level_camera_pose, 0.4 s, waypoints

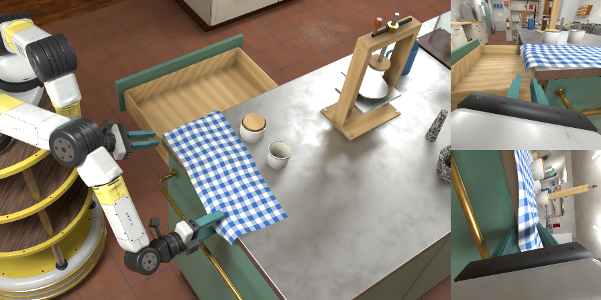R 51 1322 825, 75 24 62, 19 -97 15, 55. L -162 1335 1150, 86 30 41, 37 18 -91, 24. Camera 2163, 4 77 64, 100 -6 0
R513830456575524562519403515055 L459834538586530541537518409024

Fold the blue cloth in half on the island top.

R513824457575524561519403515018 L465834542587531538538508408024
